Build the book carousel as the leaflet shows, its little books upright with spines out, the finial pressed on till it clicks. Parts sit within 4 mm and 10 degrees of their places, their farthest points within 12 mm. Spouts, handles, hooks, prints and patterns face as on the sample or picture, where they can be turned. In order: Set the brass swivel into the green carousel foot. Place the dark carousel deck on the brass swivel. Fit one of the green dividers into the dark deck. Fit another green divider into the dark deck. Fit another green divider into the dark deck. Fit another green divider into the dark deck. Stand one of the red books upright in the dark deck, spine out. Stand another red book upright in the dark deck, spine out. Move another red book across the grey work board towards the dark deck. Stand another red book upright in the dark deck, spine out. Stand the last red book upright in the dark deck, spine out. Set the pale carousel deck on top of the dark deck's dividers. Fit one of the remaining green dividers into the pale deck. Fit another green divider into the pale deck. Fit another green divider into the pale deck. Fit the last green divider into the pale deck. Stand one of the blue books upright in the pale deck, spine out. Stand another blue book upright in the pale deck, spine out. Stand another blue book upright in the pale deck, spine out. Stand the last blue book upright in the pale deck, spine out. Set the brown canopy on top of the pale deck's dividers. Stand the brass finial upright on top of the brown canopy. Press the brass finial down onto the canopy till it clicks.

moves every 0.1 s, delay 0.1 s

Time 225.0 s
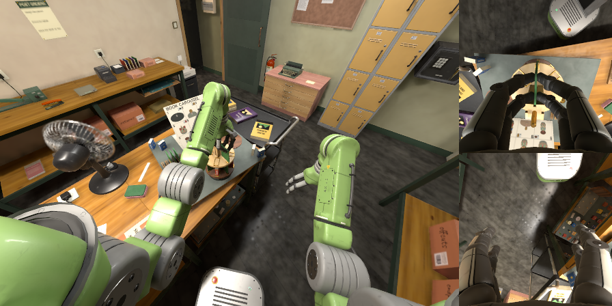C548 R581644326500600500402500518126t518426647i518574647m482574647r482426647e559608256 L496627372508600498422504438000t519508646i518493646m482493646r482508646e470589303 E510548

L499499500
L497499501
L497499501
L497499502
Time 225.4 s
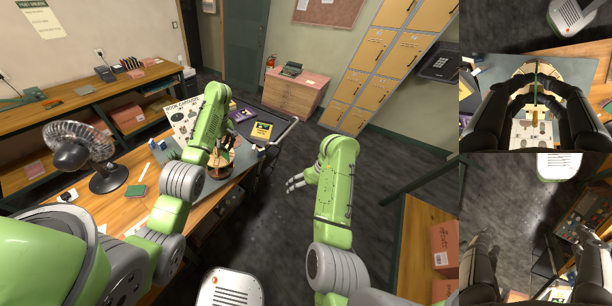C548 R581645326500600500402500518126t518426647i518574647m482574647r482426647e559608256 L495627372507600497422504438000t519508646i518493646m482493646r482508646e470588304 E510548

L497499501501500500500
L497499501502500501500
L498500500503500502500
L499500499503500502500
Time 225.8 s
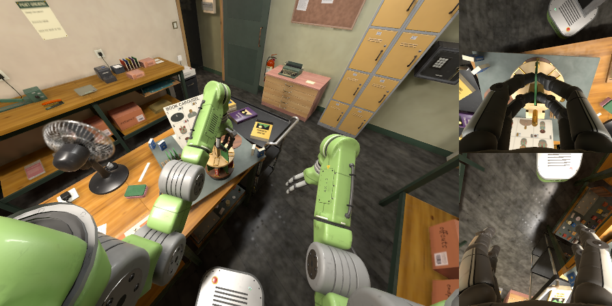C548 R581645326500600500402500518126t518426647i518574647m482574647r482426647e559608257 L495627374506600499422504438000t519508646i518493646m482493646r482508646e470589304 E510548

L499500498503500502500
L499499499502500502500
L499500499502500502500
hold
